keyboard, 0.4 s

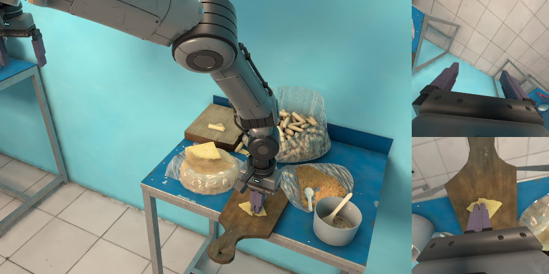R 131 701 698, 0 100 0, -88 0 47, 2. L -492 410 954, 0 100 0, -100 0 8, 94. Base. Camera 1470, 0 57 82, 100 0 0

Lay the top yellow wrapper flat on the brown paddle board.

R> a1 f1 s1 z40
